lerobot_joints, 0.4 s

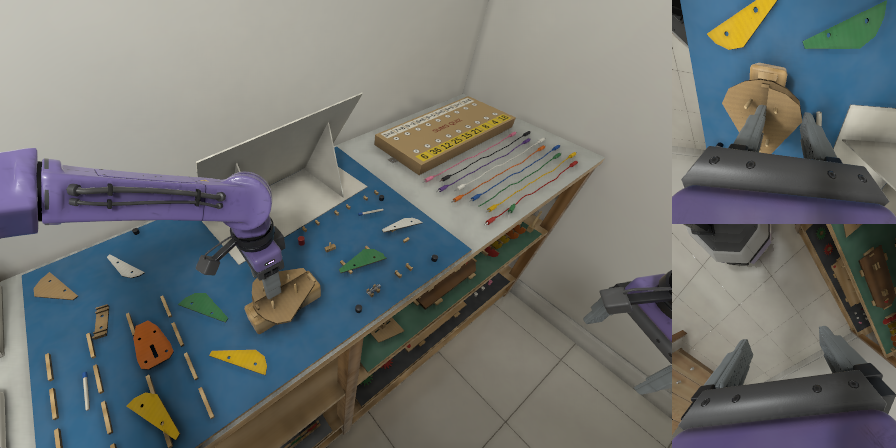R joints 147 103 44 128 39 132 -122, 360 -401 146, 0 0 -100, 97 22 -1, 94. L joints 123 35 46 106 -47 -73 25, 486 164 86, 0 0 -100, 77 64 0, 49. Torso joints 726. Base. Camera 130 5 623, 69 4 -72, 6 -100 0
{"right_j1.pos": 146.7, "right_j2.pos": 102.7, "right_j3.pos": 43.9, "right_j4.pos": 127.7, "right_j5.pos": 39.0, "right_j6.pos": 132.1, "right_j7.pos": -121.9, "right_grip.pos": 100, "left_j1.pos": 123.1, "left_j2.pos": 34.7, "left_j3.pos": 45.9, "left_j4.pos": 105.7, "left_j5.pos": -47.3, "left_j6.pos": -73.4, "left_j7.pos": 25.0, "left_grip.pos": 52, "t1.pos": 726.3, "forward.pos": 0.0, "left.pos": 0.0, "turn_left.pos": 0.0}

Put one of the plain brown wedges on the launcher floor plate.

{"right_j1.pos": 146.7, "right_j2.pos": 102.8, "right_j3.pos": 43.9, "right_j4.pos": 127.7, "right_j5.pos": 39.0, "right_j6.pos": 132.2, "right_j7.pos": -122.0, "right_grip.pos": 100, "left_j1.pos": 122.0, "left_j2.pos": 34.3, "left_j3.pos": 45.2, "left_j4.pos": 105.7, "left_j5.pos": -49.2, "left_j6.pos": -71.4, "left_j7.pos": 24.9, "left_grip.pos": 63, "t1.pos": 726.3, "forward.pos": 0.0, "left.pos": 0.0, "turn_left.pos": 0.0}
